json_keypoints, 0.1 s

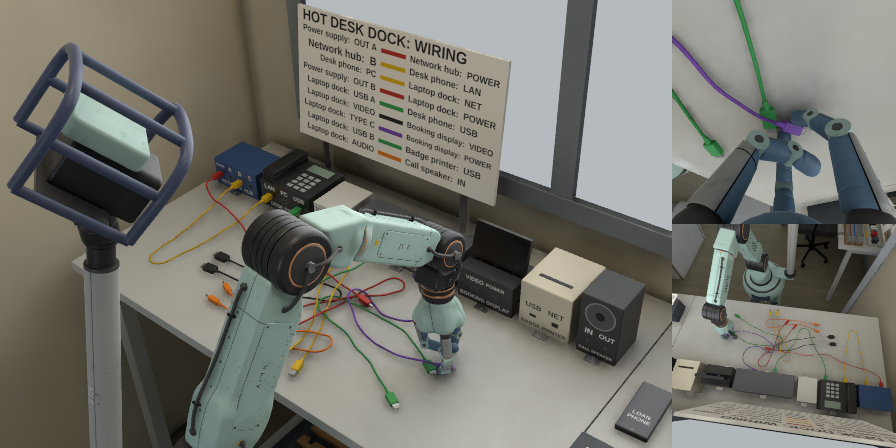R 460 -84 17, -8 -8 -99, 40 -92 4, 27, tips 0 28 102, 15 9 147, -16 9 147. Base. Camera -501 -759 1179, 59 56 -58, 65 -76 -7
{"arm": {"points": [469.6, -74.4, 135.9, 450.6, -61.9, 15.8, 469.3, -105.1, 17.6], "thumb": [0.0, 28.4, 102.3], "index": [15.0, 9.1, 147.0], "middle": [-16.2, 9.4, 147.1]}, "base": [0.0, 0.0, 0.000]}

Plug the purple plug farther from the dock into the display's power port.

{"arm": {"points": [469.6, -74.4, 135.9, 452.0, -65.2, 15.9, 467.8, -101.8, 17.4], "thumb": [0.0, 28.4, 101.7], "index": [11.0, 6.3, 146.1], "middle": [-8.2, 5.4, 147.1]}, "base": [0.0, 0.1, 0.000]}
